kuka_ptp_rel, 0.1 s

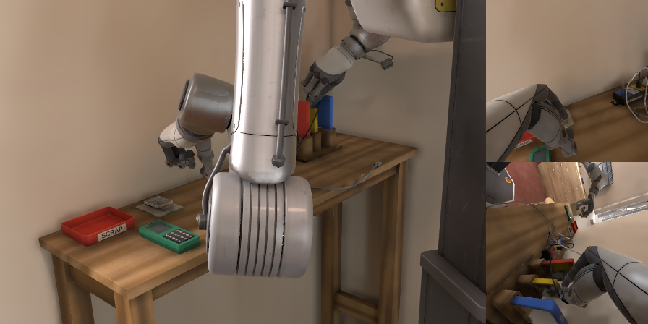R joints 60 19 -44 45 100 -65 -123, 775 -38 138, 47 35 -81, -60 80 1, 0, tips 17 41 134, 18 58 135, 7 47 78, -11 43 69. L joints -26 12 -14 129 -15 -54 57, 424 304 105, 34 -23 -91, -81 -56 -16, 10, tips 17 -32 122, 18 -70 124, 7 -47 80, -11 -43 71. Torso joints 834. Base. Camera -574 415 449, 93 -18 -31, -21 -98 -4

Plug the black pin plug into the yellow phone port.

R: PTP_REL {A1 0.06, A2 0.35, A3 -0.07, A4 0.87, A5 -0.17, A6 -0.11, A7 0.78}
R: GRIP(12.0)
R: SET_index({index_x 0.0, index_y 1.4, index_z 0.0})
L: PTP_REL {A1 0.06, A2 -0.02, A3 -0.02, A4 -0.05, A5 -0.03, A6 -0.03, A7 0.00}
L: GRIP(9.8)
